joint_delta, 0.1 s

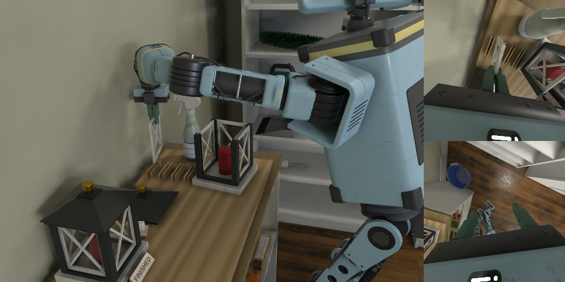R joints 47 117 -22 117 115 -88 44, 301 -503 338, 0 0 -100, -50 -87 0, 77. L joints 120 34 -110 61 105 -83 -30, 621 312 222, 1 1 -100, -82 -58 -1, 5. Torso joints 468. Base. Camera -410 1116 783, 62 -65 -45, -74 -67 -5

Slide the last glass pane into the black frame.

R501500500500500500500500 L544533509575505473636495 B500500500
